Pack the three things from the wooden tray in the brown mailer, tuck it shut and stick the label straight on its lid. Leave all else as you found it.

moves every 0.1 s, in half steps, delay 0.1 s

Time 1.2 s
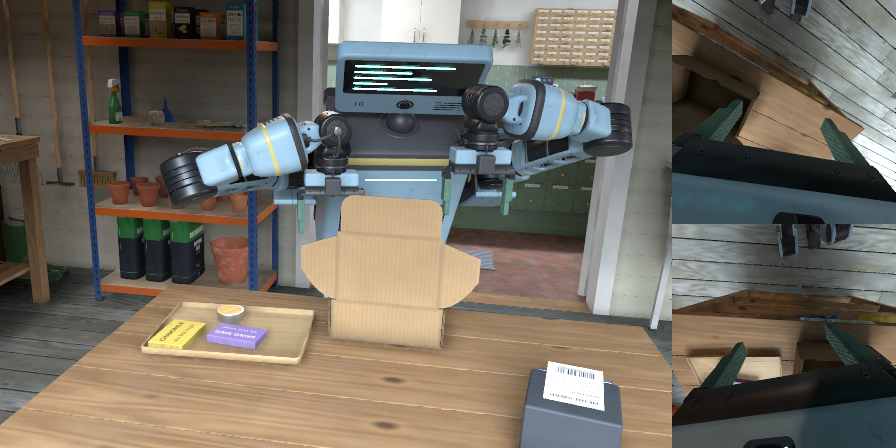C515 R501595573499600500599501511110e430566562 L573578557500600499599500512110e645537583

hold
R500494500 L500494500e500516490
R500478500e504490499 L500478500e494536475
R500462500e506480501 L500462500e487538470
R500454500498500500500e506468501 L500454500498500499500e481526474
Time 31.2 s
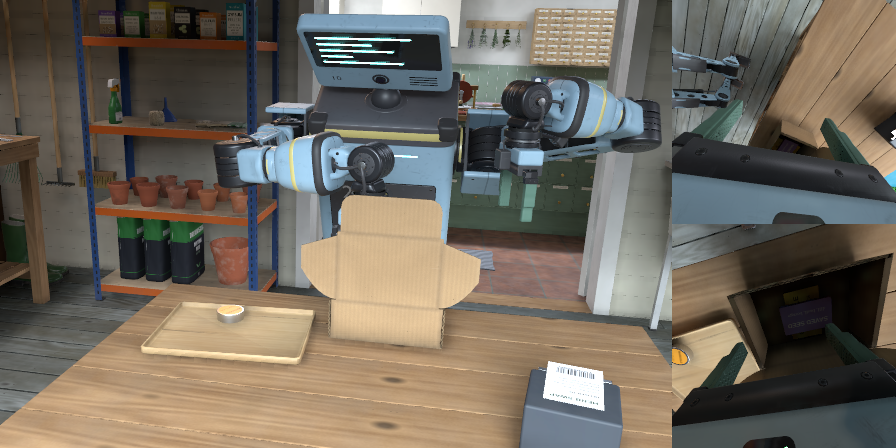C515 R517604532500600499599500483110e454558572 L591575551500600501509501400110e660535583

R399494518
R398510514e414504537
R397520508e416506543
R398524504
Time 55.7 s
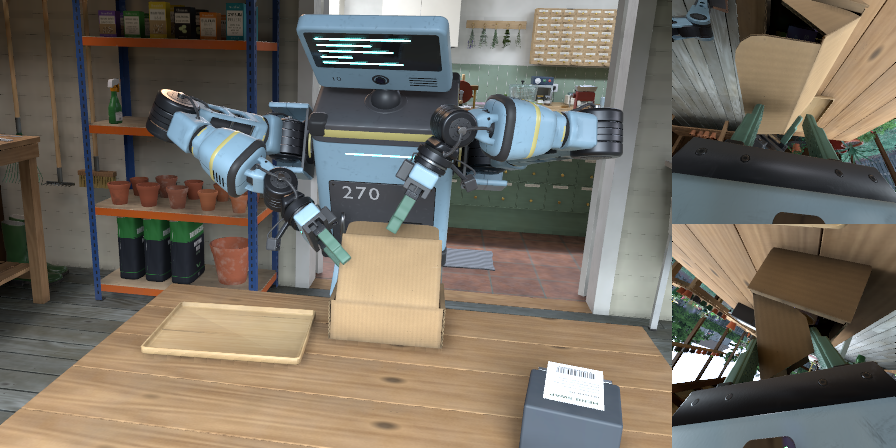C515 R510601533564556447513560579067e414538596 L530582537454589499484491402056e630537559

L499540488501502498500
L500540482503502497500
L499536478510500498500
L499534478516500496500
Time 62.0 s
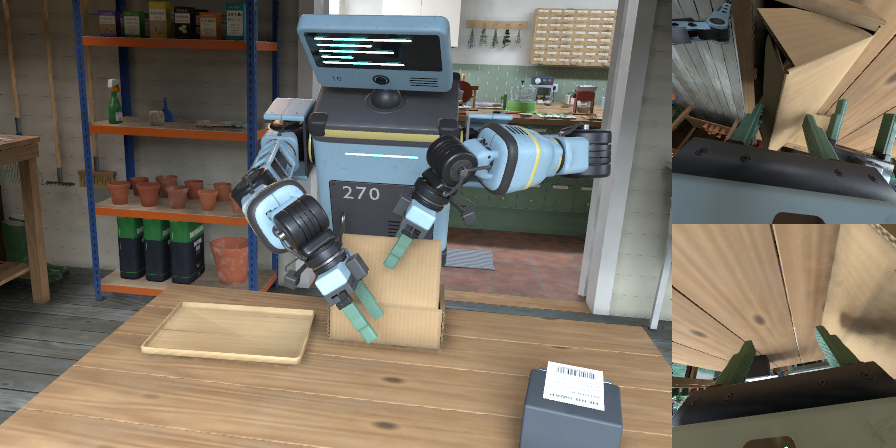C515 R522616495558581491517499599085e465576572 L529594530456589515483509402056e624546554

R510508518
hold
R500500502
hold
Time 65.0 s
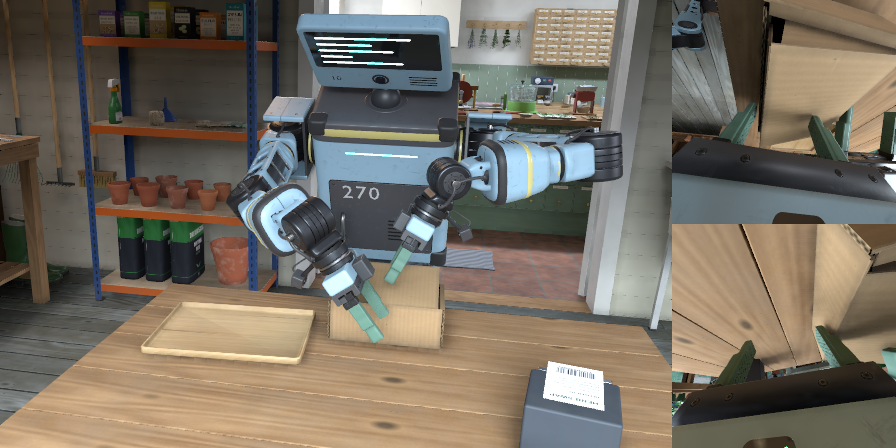C515 R524617500558581493516496599085e462580573 L530606538454589500485492401073e630548557

L502516516520500497500
L501512512512500499500
L500512508
hold
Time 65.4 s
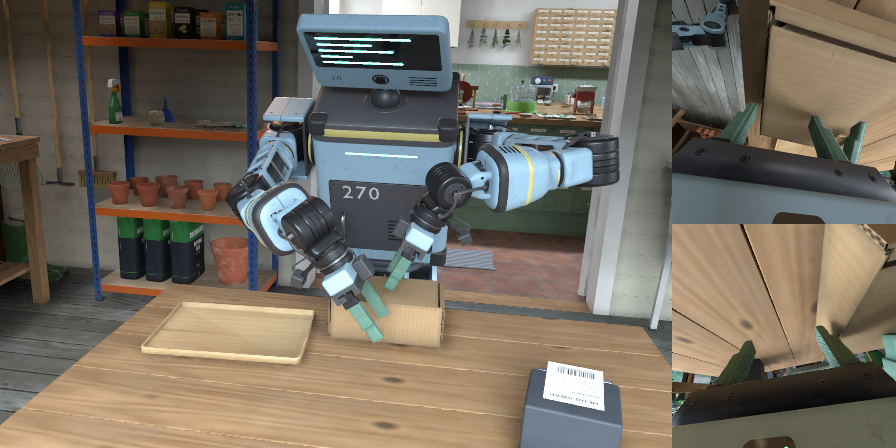C515 R524617499558581493516496599085e461580573 L530608541456589511485505401073e629550556

hold
L500504502
R500498500500500500460 L502500501501500498460
R498486499500500500460 L510482491498500499460
R496470499500500500460 L523460476487500499461
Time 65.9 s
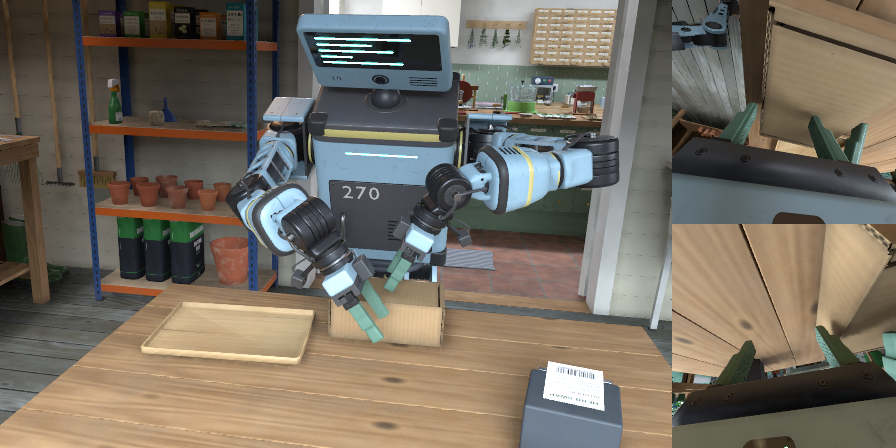C515 R524617500558581493516496599084e461580573 L530609541456589512485506401069e629550556

R490458511498500500471 L548456450473498498500
R483454525 L569466426461496499500e554476530
R480460536500498502500 L578480414452496499500e558484538
R480466546500498502500 L581490409450496497500e558498538
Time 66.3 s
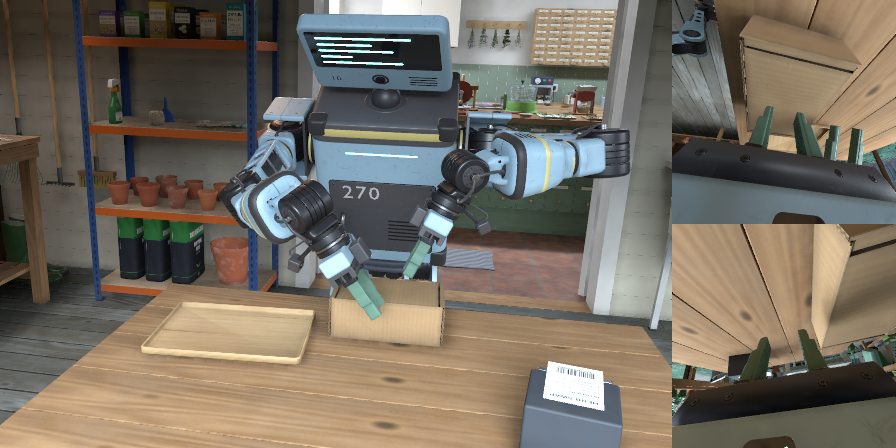C515 R522609502558581492517497599040e457578574 L540601530457590495487488402030e637545560

R479474550500500502500 L581498407448496496500e554508537
R479472550499500502500 L578498405446496496500e550512536
R479478552 L576504406446496496500
R479478552499498504500 L579510407446496498500
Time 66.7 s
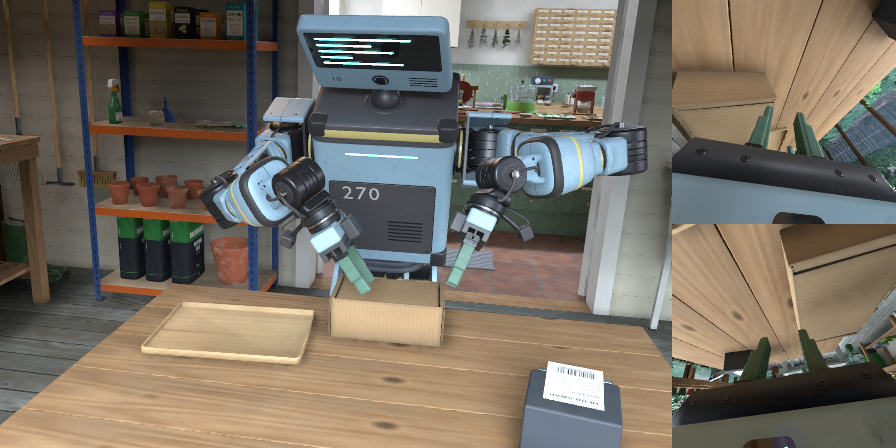C515 R518602512556582492516498599040e446580577 L557599510459582459489451413030e649546568

R478478553499498506500 L579516409446496498500
R478478553499500506500 L580520413448494498500
R480478554499500506500 L582526419450494497500
R483478551497498507500 L582528423452496499500
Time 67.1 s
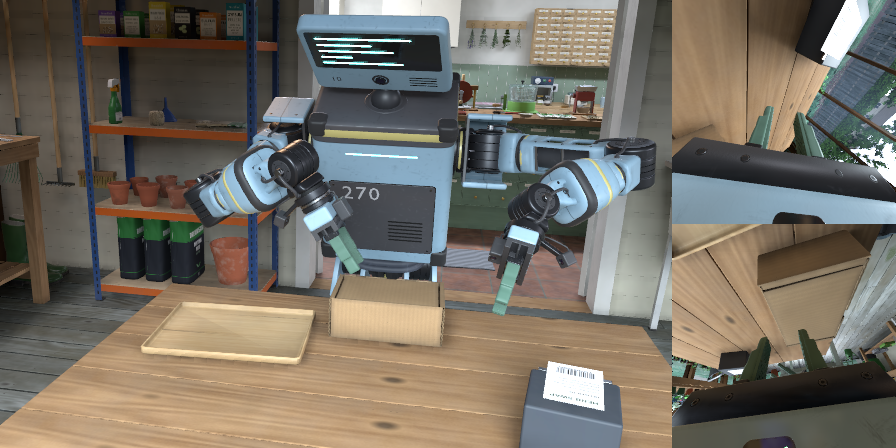C515 R513597523553584491516500599040e437580581 L574602490461560430490422439030e657555575

R487480542497498507500 L579528426456498498500
R491484531499500504500e481486507 L572528430461498499500
R496490517499500502500 L555524436469498499500
R497496507 L532518445479498499500
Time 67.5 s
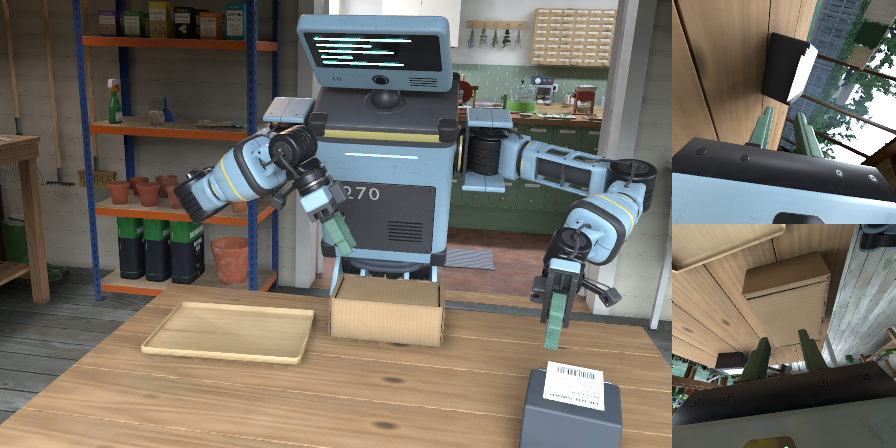C515 R510593532549586489516503599040e431579583 L590608474463535414490406467030e660568579

L514510462490498500500
L508506480496498501500
L503502493498498500500
hold
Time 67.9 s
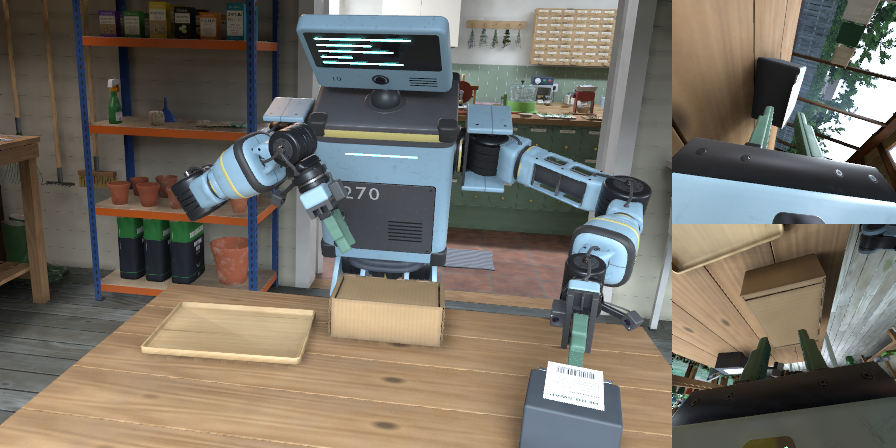C515 R510592533549587489516504599040e430578584 L595610466464526410491403476030e657575578

hold
hold
L495500489
L492498475498502500500
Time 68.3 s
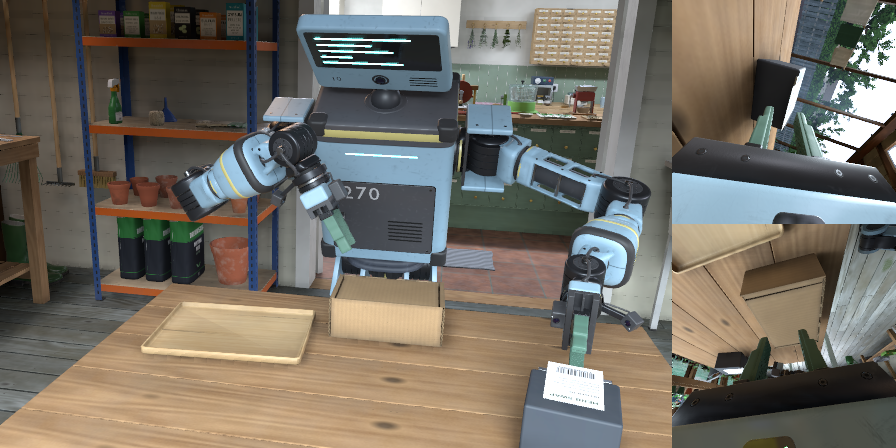C515 R510592533549587489516504599040e430578584 L595611465465526410491403476030e657576578

L489498470
L489500470
L490500474
L493500479
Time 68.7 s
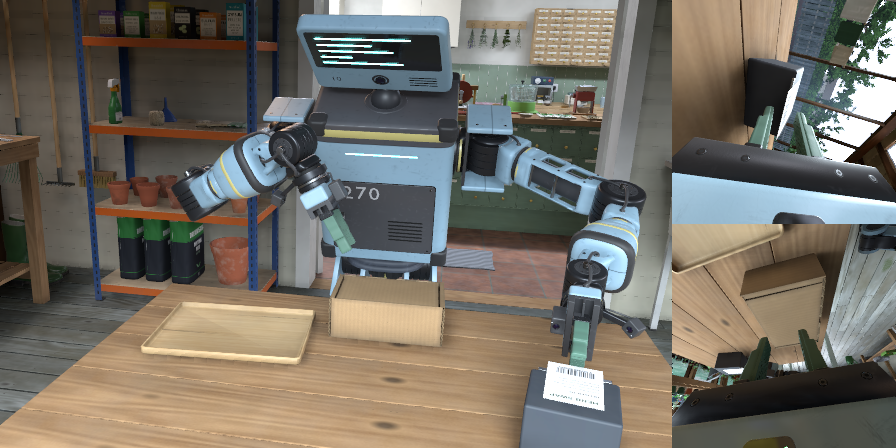C515 R510592533549587489516504599040e430578583 L593610459464525410491403477030e652577574

L495500489
hold
hold
hold
L500500500500500500470
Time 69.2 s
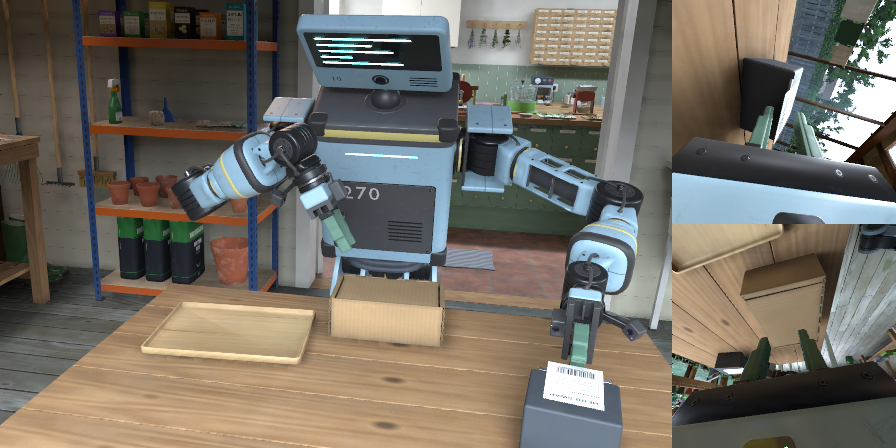C515 R510592533549587489516504599040e430578583 L592610457464525410491403477030e650577571

hold
hold
hold
hold
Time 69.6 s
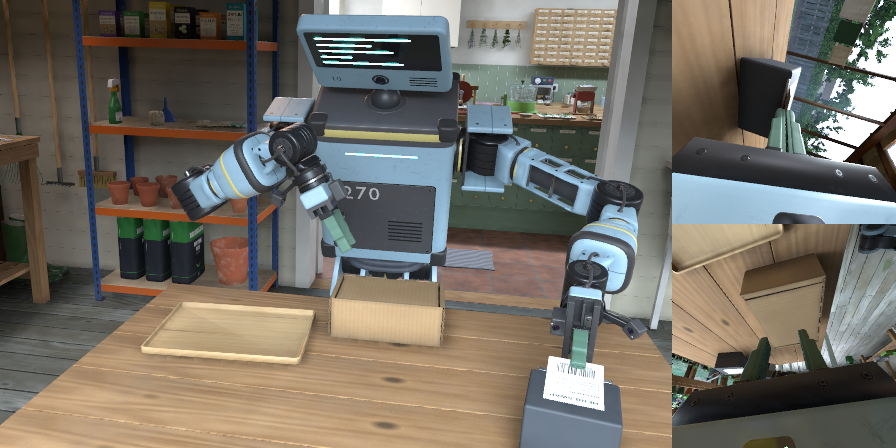C515 R510592533549587489516504599040e430578583 L592610457464524410491403477000e650577571

hold
L503502503502500500500
L504490509
L506472517
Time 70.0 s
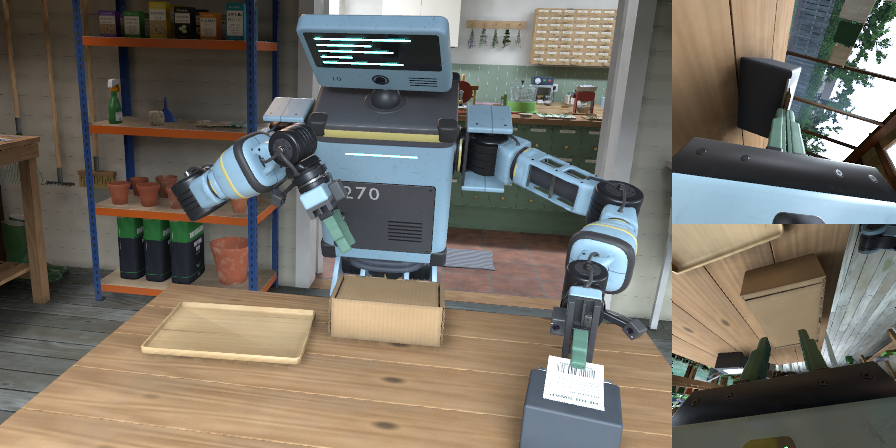C515 R510592533549587489516504599040e430578584 L592609457464525410491403477000e650577572

L509454520
L505448521
L498446525502504500500
L478454538502516500500
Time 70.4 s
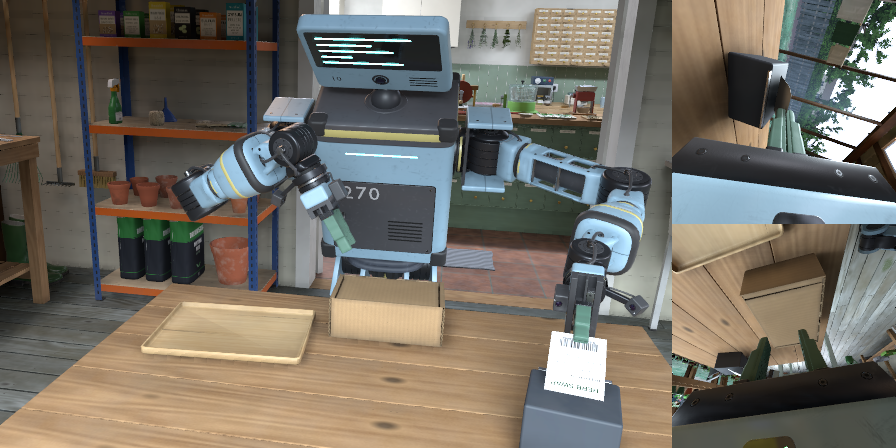C515 R510592533549587489516504599040e430578584 L593600462464525410491403477000e655570574

L452470559500532500500
L435486573500542500500
L430494576502546500500
L430496576501548498500
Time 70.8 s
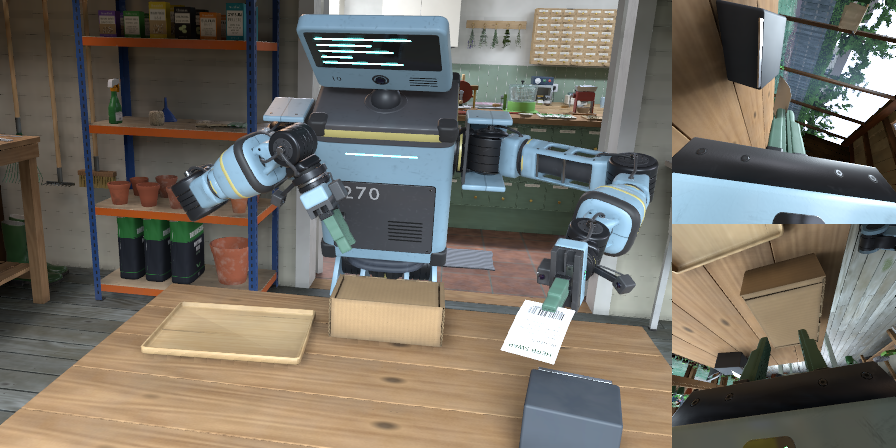C515 R510592533549587489516504599040e430578584 L583594475444526422485403479000e659562578

L430498578501548498500
L431498580502548500500
L431498580502548500500e495486495
L433498580500548498500e494490493
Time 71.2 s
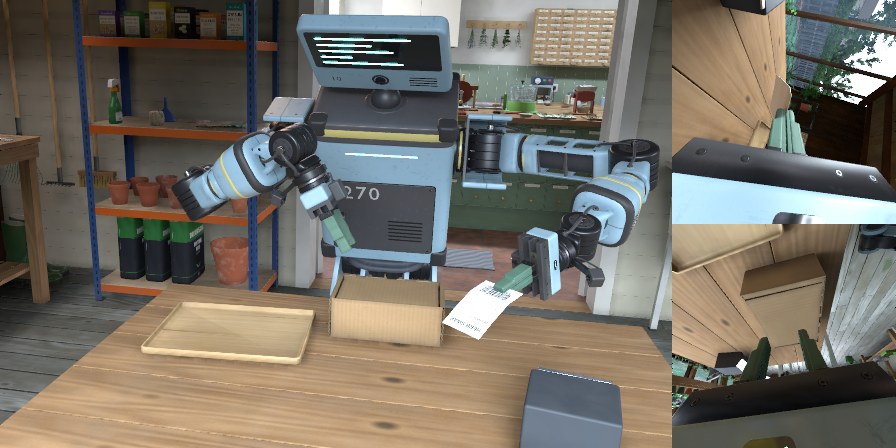C515 R510592533549587489516504599040e430578584 L568593492420527446477404485000e660555579

L435500581501548498500e486486485
L435498581502548500500e483488481
L435492581500546500500e481486480
L437500583501544498500
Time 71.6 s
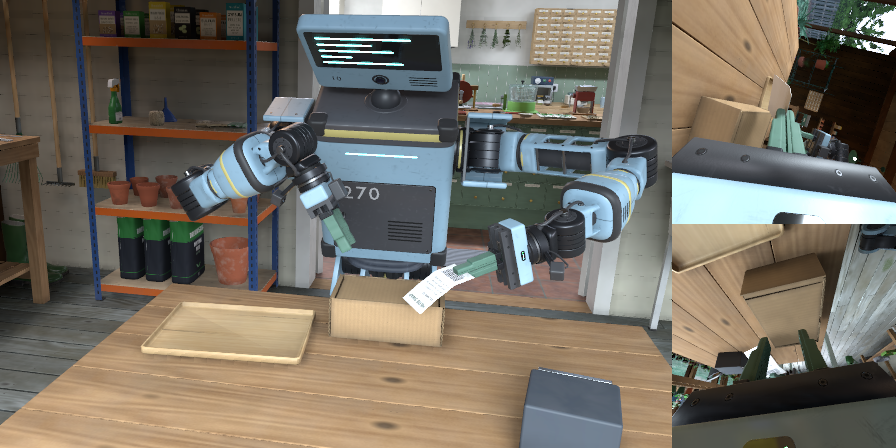C515 R510592533549587489516504599040e430578583 L554593510407529477472404494000e658553576

L437494581500546498500
L445500573501540498500
L458498557502532500500
L474498537500522500500
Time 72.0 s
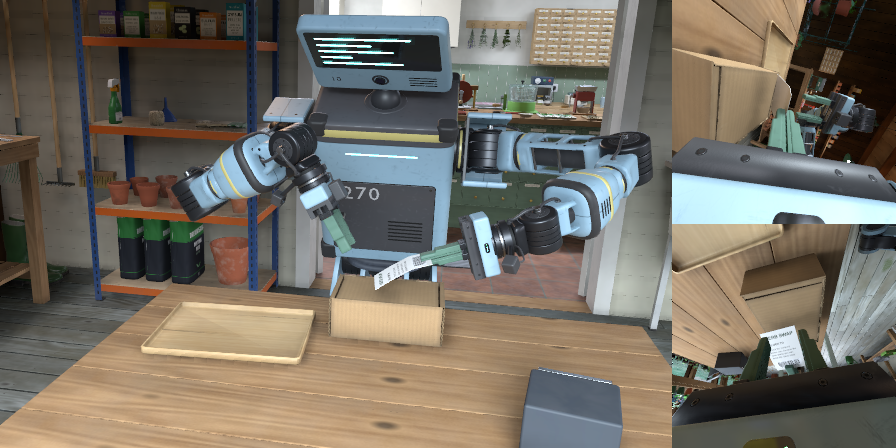C515 R510592533549587489516504599040e430578583 L542593527405531507470405502000e652551571

L488500517500512500500
L496500507
L499500502
L500500500500500500500
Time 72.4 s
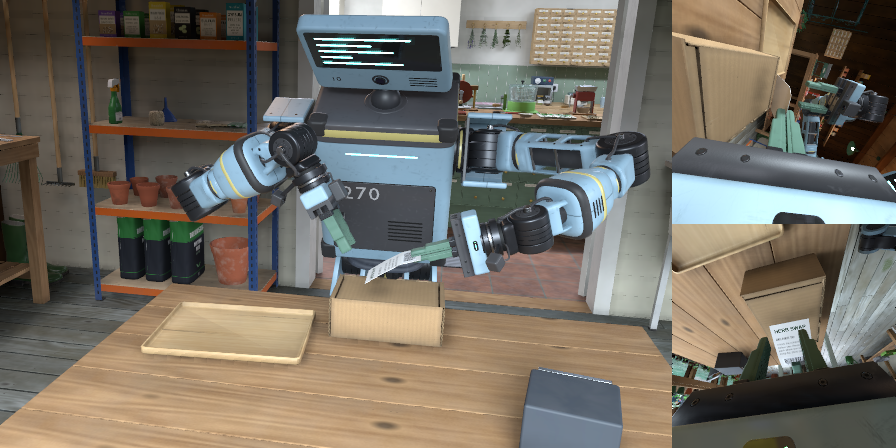C515 R510592533549587489516504599040e430578583 L539592531406531514470405505000e649550568

hold
hold
R506506499 L498512499
R514512497 L496524499500502500500
R519516495502500500500 L494532499
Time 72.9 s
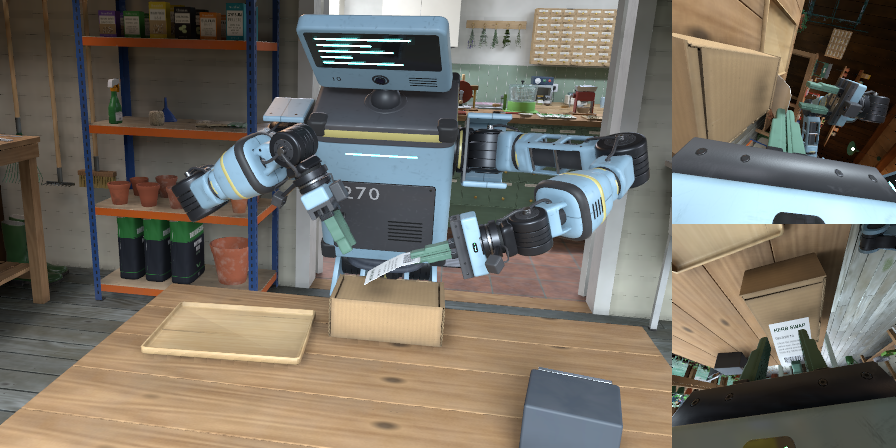C515 R511593533549587489516504599040e431578583 L539594530406531515470405505000e649551568

R521518495 L496534499502502500500
R523522494 L500532498
R525522494500500502500 L502528500
R521518495 L504526499
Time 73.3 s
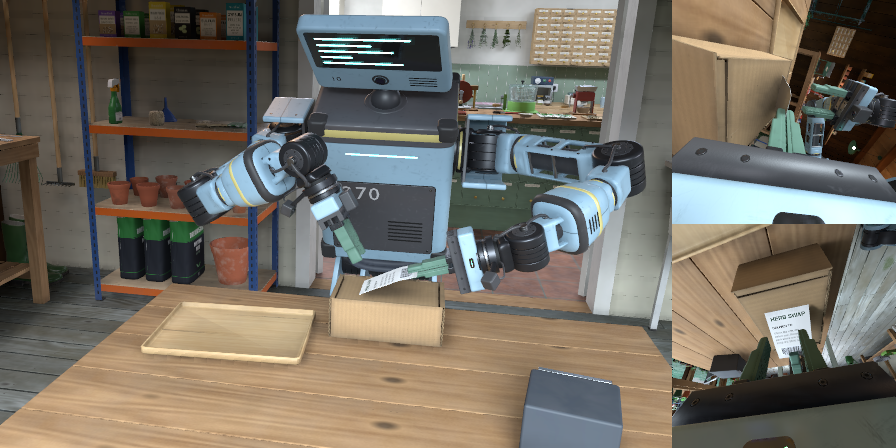C515 R516597532549587490516503599040e434580582 L538601530406531516470405504000e647555566

R518516498 L504526499
R518528498 L502522500
R522540497 L500518502
R516542496 L502510500
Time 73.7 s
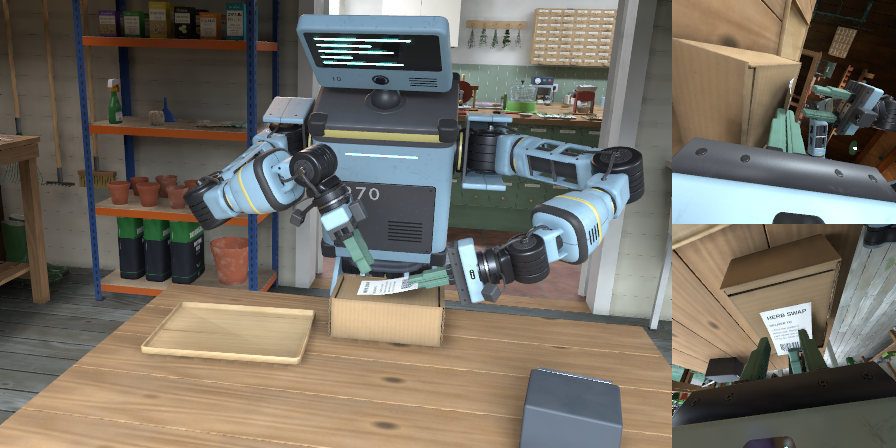C515 R520603531548587490516503599040e437582581 L539606530406530516470405504000e647558566

R506536499 L502504500
R500530500
R500522500
R500516500
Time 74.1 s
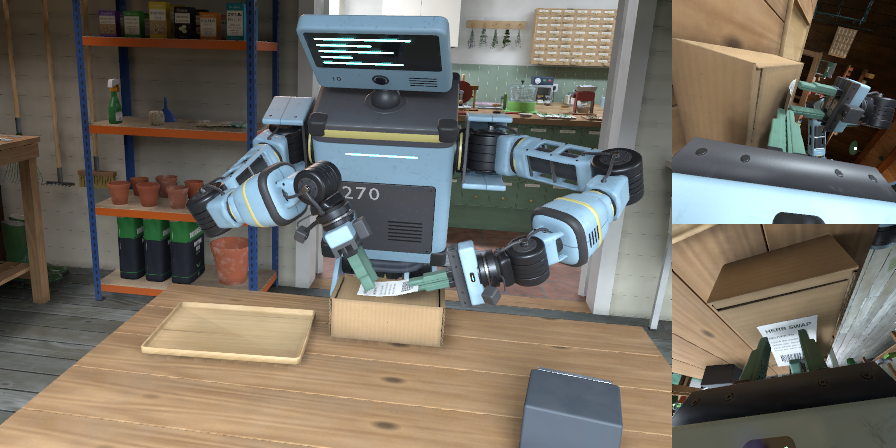C515 R521610531548587490516503599040e439586582 L539607530406530516470405504000e647559566

R500514500
R500512500502500500500
hold
hold
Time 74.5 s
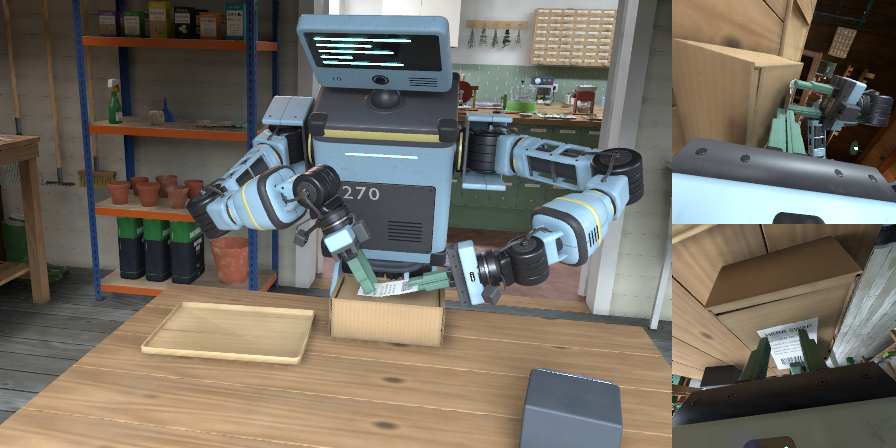C515 R521611531549587491516502599040e438587583 L539607530406530516470405505000e647559566

hold
L500500500502500500512
hold
hold
hold
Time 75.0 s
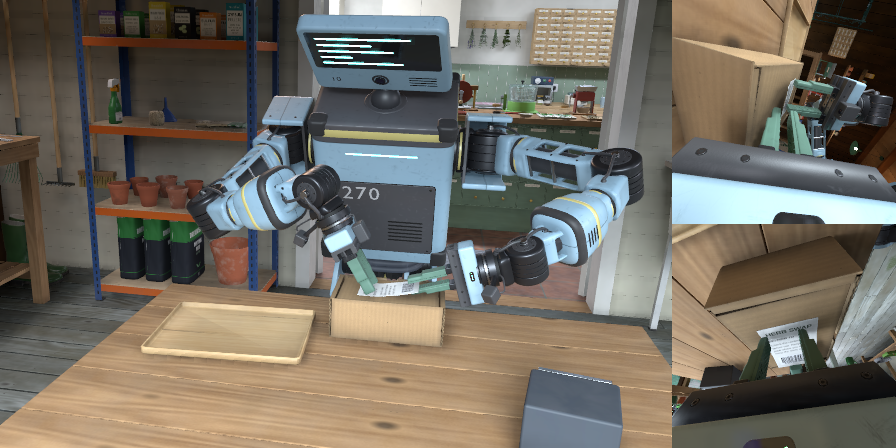C515 R521611531549587490516502599040e439588583 L539607530406530516470405505012e647559566

L508502498e500494500
L519502495e508494506
L535500494500500500500e518496514
L548496493e523494519
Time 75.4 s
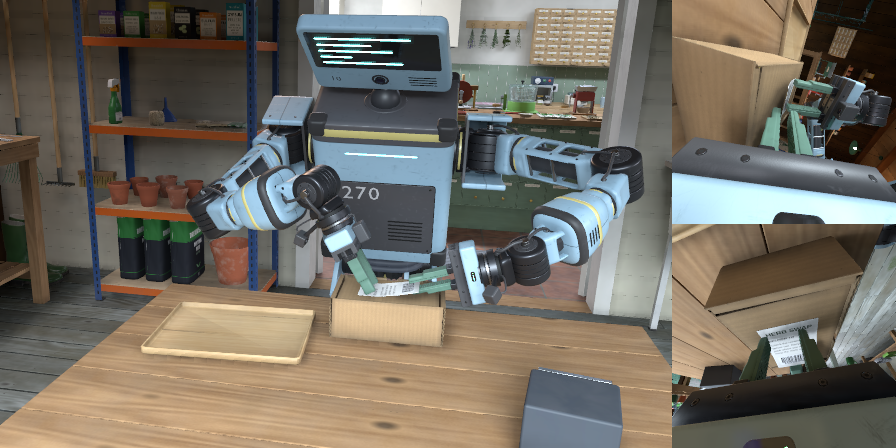C515 R521611531549587490516503599040e438588583 L540607530406530516470405505012e647558566

R498502500 L550480496
R498490500 L551454500
R508480500 L547444505
R528476497 L536448506
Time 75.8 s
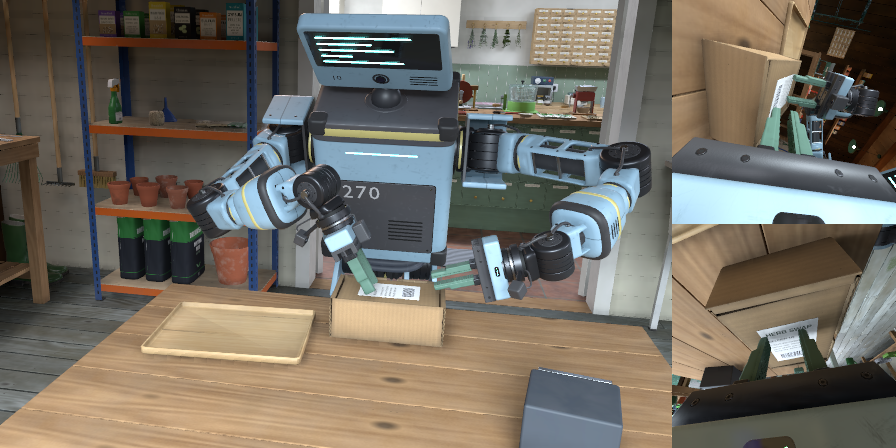C515 R521611531548587491516502599040e438587583 L551602529406530516470405504012e654556572

R542488494 L524466505
R545506491 L510486500
R534518494
R516522498
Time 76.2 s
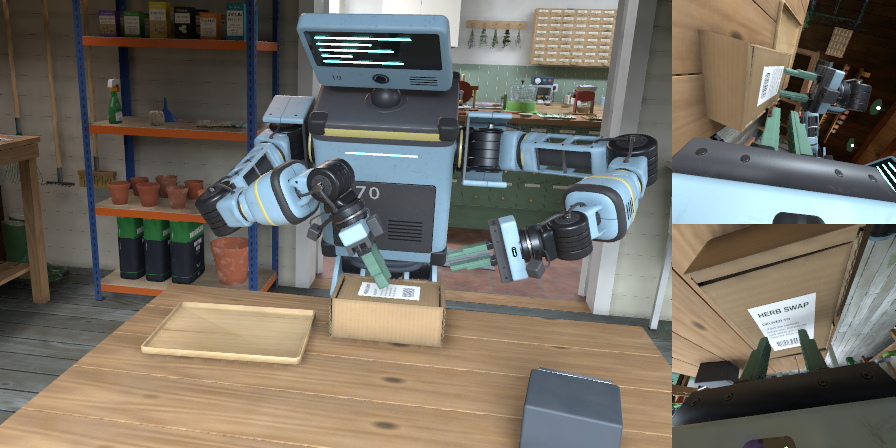C515 R529608530548587491516502599040e445585579 L557595530406531516470405505012e658552576

R504520499
R498514500
R498512500 L500500500
hold
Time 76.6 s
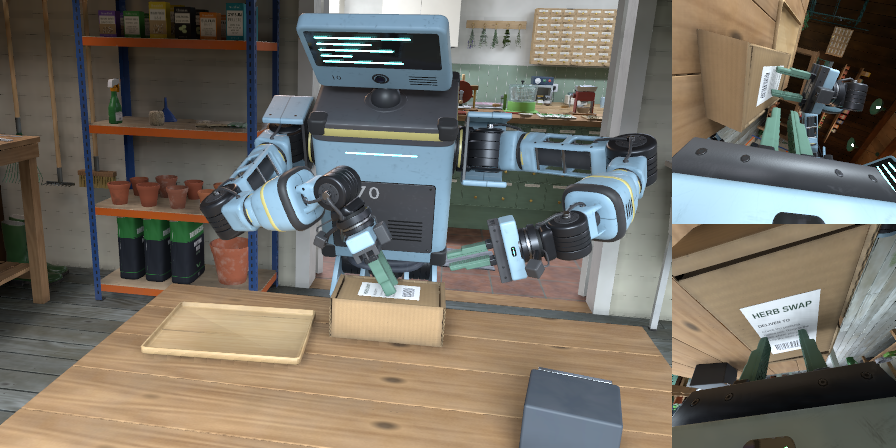C515 R531611529549587490516502599040e446587579 L557594530406531516470405505012e658552576

hold
hold
hold
L501500498
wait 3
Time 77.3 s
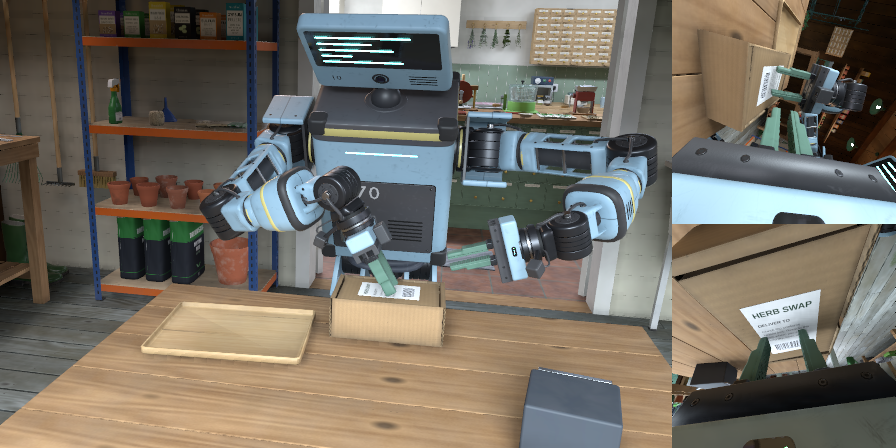C515 R531611529549587490516503599040e446587579 L557594530406531516470405505012e658552576

R498498499 L504492499500500502540
R502484500 L509482502500500502540
R518476498 L512472507500500500540
R534480496 L517466510500500500540
R544496494 L519466510500500500526
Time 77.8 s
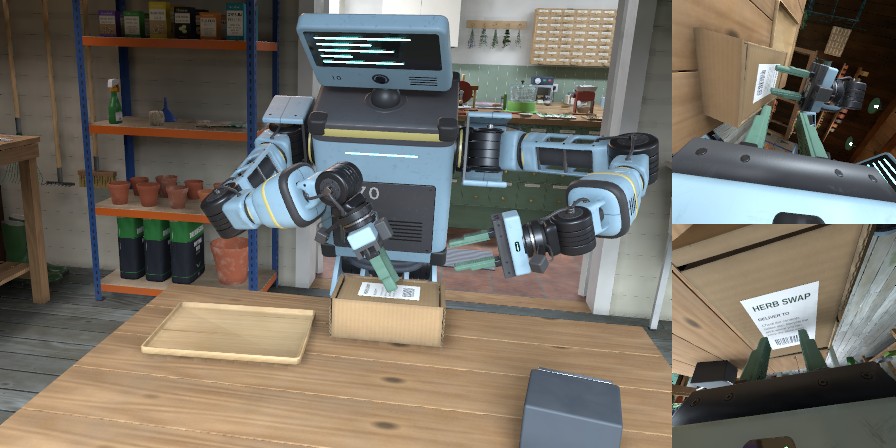C515 R532608529549587491516502599040e448585578 L558591531406530516470405505044e659551578

R542512494e523496493 L518466508e512482518
R526522496e516504496 L516464508
R508522498 L516464508
R500516500 L514470507
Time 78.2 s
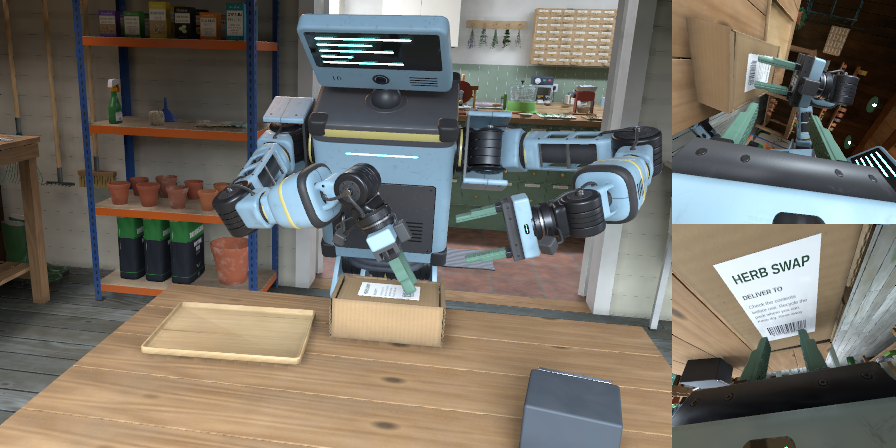C515 R540610528548587491516502599040e454584576 L562583532406530516470405505070e663548582

R498512500 L510478506
L507490503
L502498500
hold
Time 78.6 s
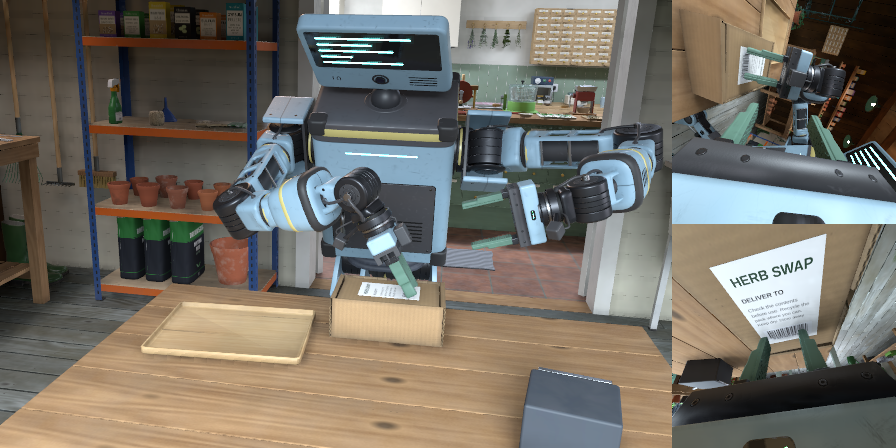C515 R540611528549587490516503599040e454585576 L565578534406530516470405505070e664547585

hold
R498494500
R498474500
R495450503
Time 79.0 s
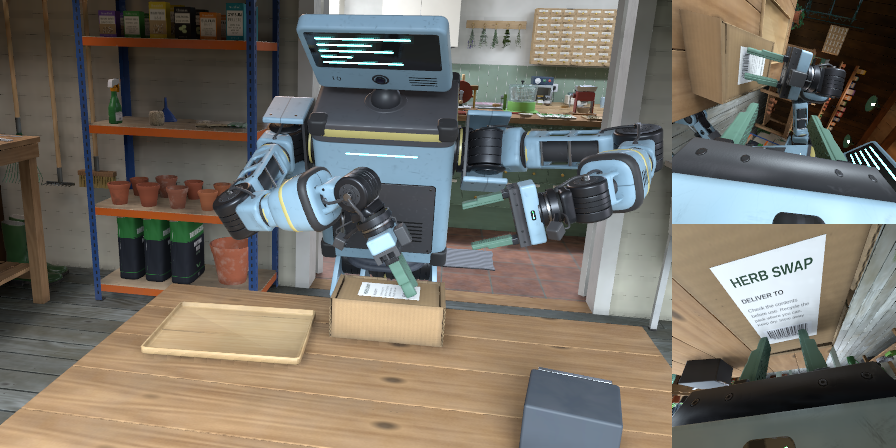C515 R540611528548587490516502599040e454585576 L565578534406530516470405505070e664547585

R486438510
R461438519
R439444529
R426452534
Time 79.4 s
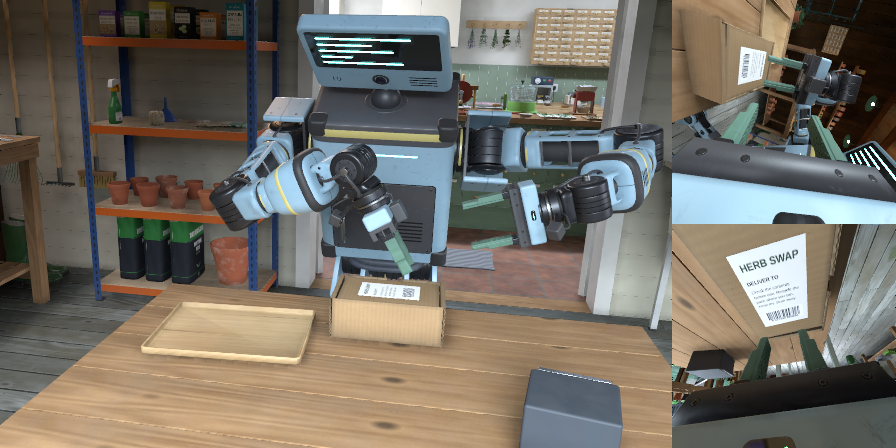C515 R536599530548587490516502599040e451580575 L565578534406530516470405505070e664547585

R424458536
R424460536
R426460536e436482525
R437466529
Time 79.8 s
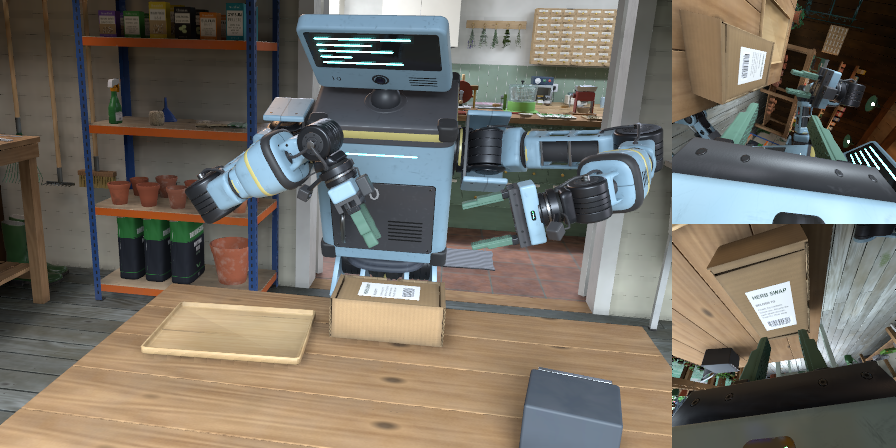C515 R520589538549587490516502599040e437578580 L565578534406530516470405505070e664547585

R454476521
R476486512
R489494505
R496498501
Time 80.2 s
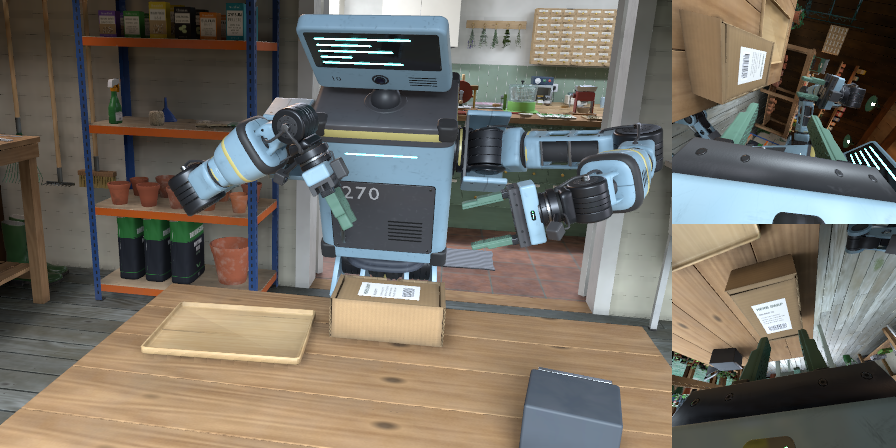C515 R510583542549587490516502599040e429575584 L565578534406530516470405505070e664547585

hold
hold
hold
hold
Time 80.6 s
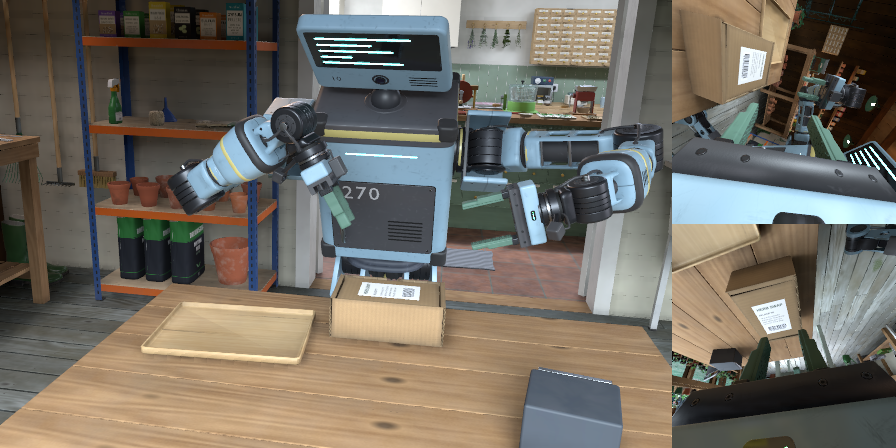C515 R510583543549587491516502599040e428575584 L565578534406530516470405505070e664547585

hold
hold
hold
hold
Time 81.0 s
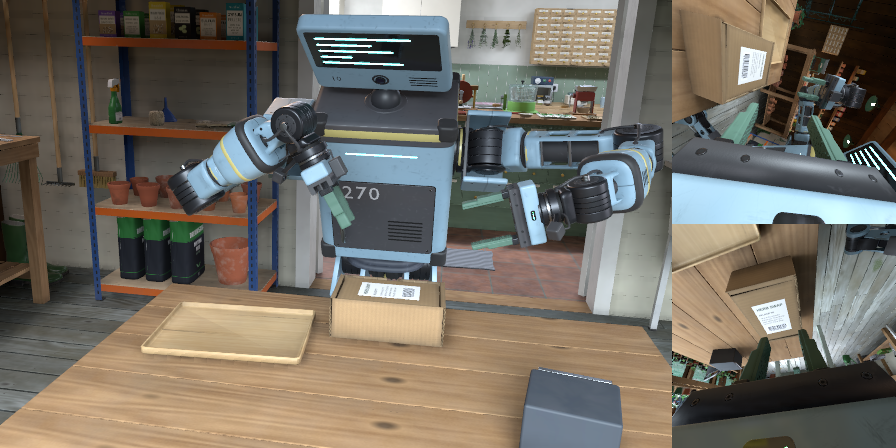C515 R510583543549587491516502599040e428575584 L565578534406530516470405505070e664547585

done
